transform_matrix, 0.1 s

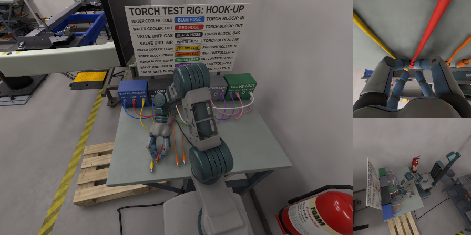R 366 210 26, -70 16 -70, -64 -58 50, 25, tips 0 -21 158, 22 0 157, 0 23 157, -23 0 157. Base. Head -6 49. Camera 18 155 687, 66 -7 -75, -10 -100 0
matrix: 0.321 -0.642 -0.696 0.366 -0.799 -0.578 0.165 0.210 -0.508 0.504 -0.698 0.026; gripper: 0.025; thumb: 0.000 -0.021 0.158; index: 0.022 0.000 0.157; middle: 0.000 0.023 0.157; ring: -0.023 0.000 0.157
base: 0.000 0.000 0.000
head: -0.100 0.849

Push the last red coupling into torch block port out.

matrix: 0.319 -0.642 -0.698 0.366 -0.801 -0.576 0.164 0.210 -0.507 0.506 -0.697 0.024; gripper: 0.015; thumb: 0.000 -0.018 0.155; index: 0.017 0.000 0.154; middle: 0.000 0.018 0.154; ring: -0.018 0.000 0.154
head: -0.101 0.849
